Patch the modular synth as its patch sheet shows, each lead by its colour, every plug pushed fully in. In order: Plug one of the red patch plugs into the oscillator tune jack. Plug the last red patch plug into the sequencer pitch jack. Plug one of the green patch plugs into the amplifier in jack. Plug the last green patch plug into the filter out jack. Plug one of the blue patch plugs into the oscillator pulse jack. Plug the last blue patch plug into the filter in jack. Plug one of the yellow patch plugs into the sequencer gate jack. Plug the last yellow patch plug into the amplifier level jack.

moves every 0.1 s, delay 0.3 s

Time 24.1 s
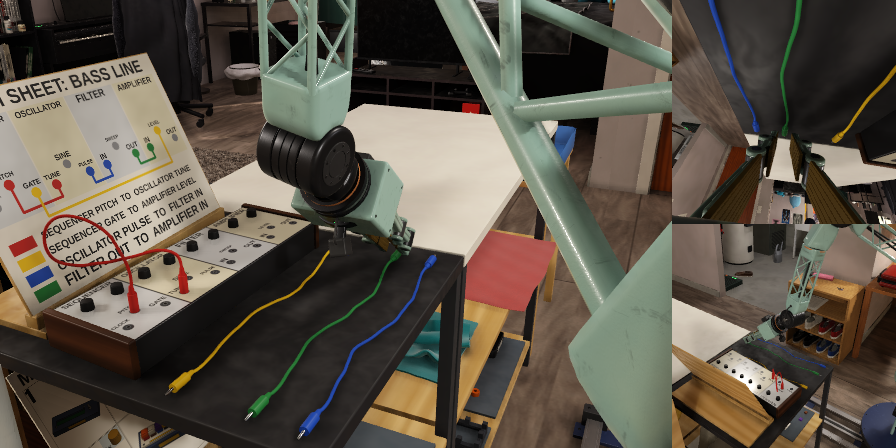C523 R520611487535564568411501546025e498444395

R500503500
hold
hold
hold
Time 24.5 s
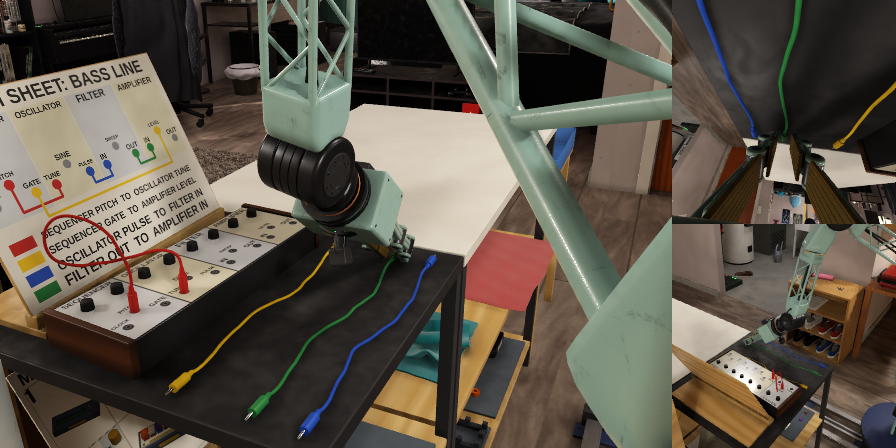C523 R520613487536564568411501546025e498446396

hold
R501502499500500500500
hold
hold
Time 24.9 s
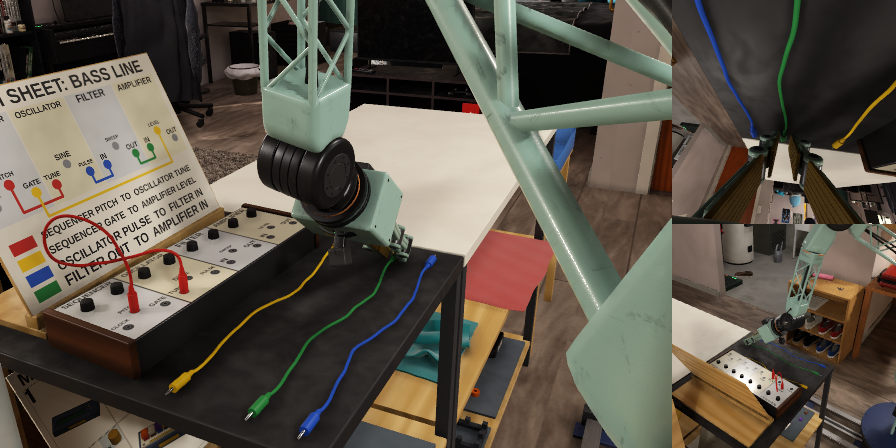C523 R520613487535564568411500546011e498446396

hold
R500494500500500501500
R499487499500501502500
R496480499500506508500
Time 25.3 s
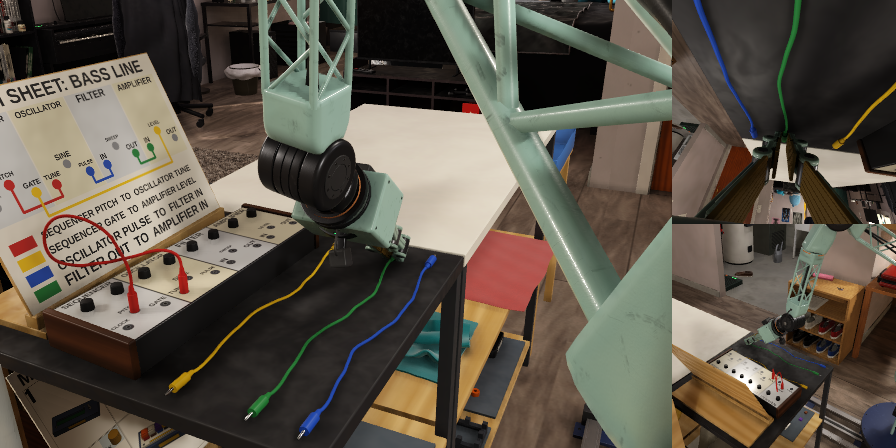C523 R520613487535564568411500546011e498446397

R492478499499511515500
R488477498498514520500
R486479498497515522500
R484482498497515524500
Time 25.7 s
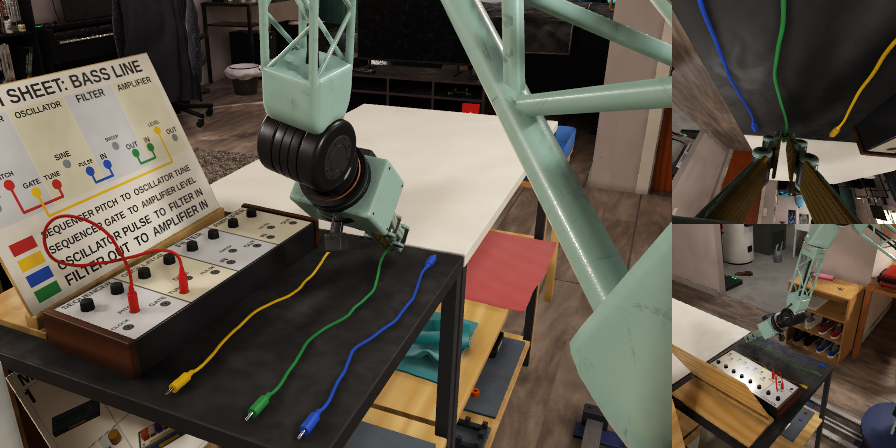C523 R519607487534566567414492551011e499441394

R483485498497515525500
R482487498497514525500
R482489498496513525500
R482491498496513525500
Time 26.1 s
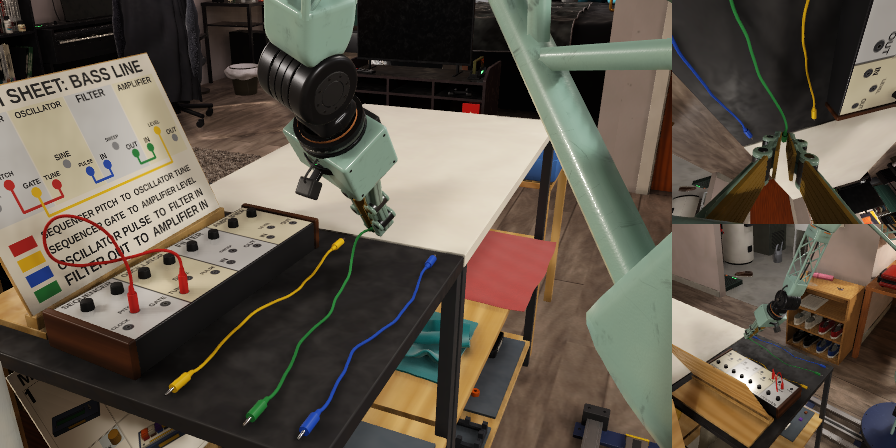C523 R511598486523579557439467571011e503427384

R482492498496513525500
R485494499497511521500
R489495499497508516500
R489496501497507514500
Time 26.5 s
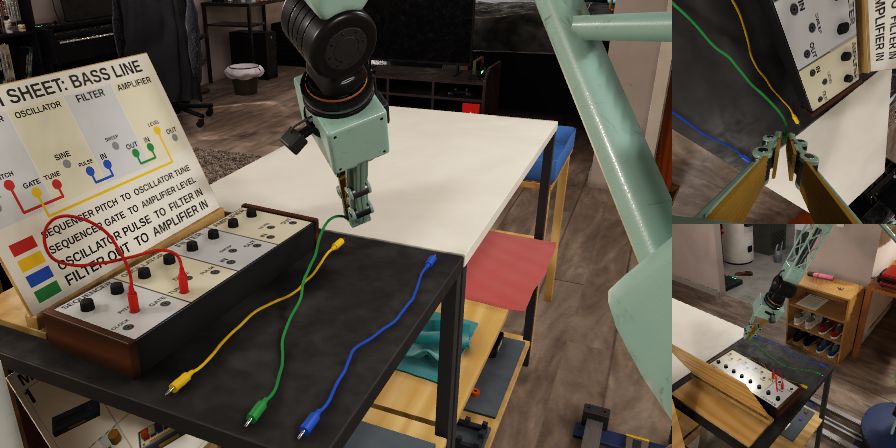C523 R504594485508586550466455582011e508422381

R490498499497506513500
R491496502497506512500
R493500499496505510500
R494502493494505509500
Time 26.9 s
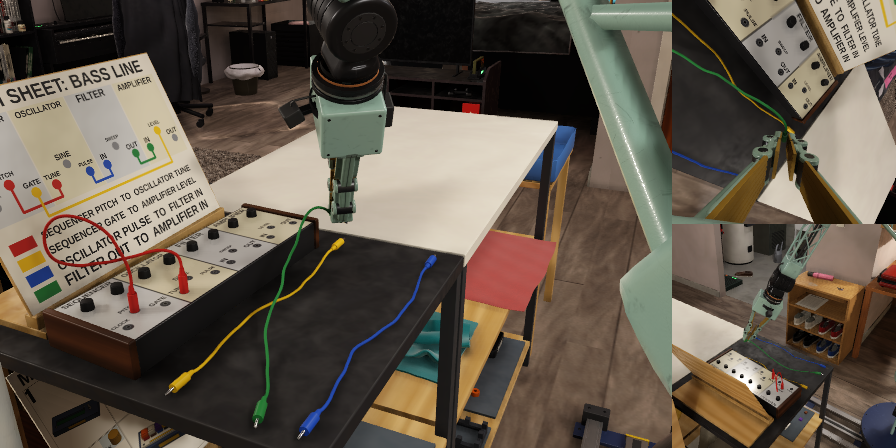C523 R498592484493588547490453588011e513419380

R491484519500505509500
R496514482493505509500
R486492504494510516500
R482499501493511520500
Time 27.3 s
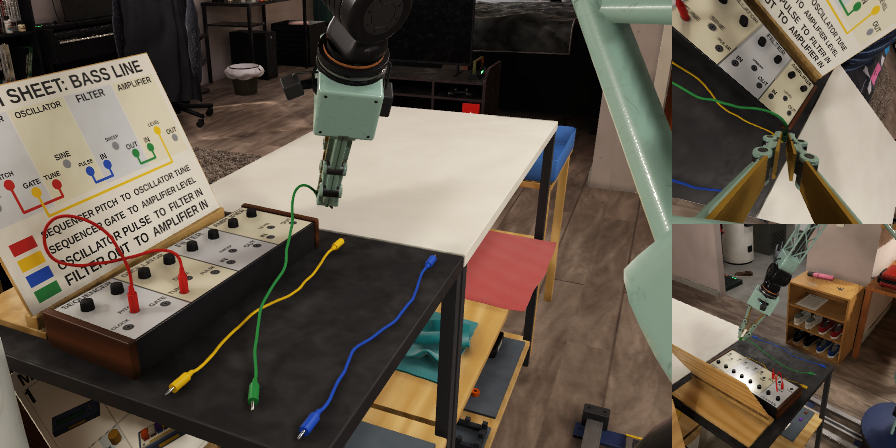C523 R495593481485590541502459591011e516418379

R480501498490512523500
R479500500491513524500
R480502500491512524500
R481503501491510523500
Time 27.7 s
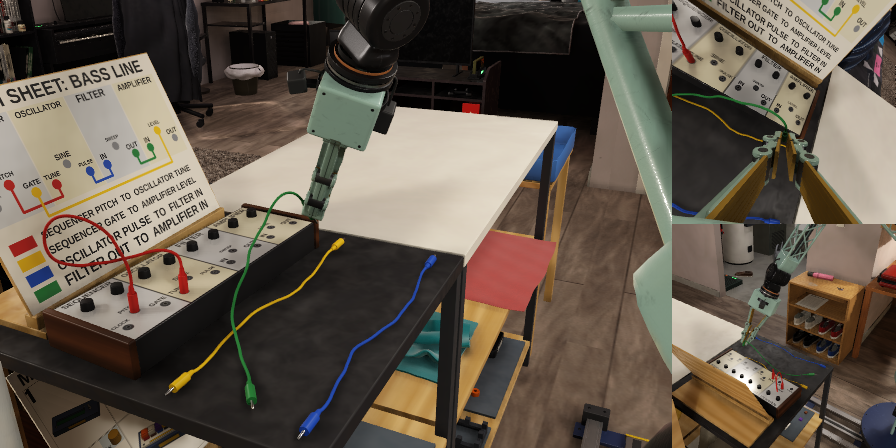C523 R489591483471588538525469592011e519421381

R482505502493507519500
R484507503495504514500
R489507502498502508500
R493506502
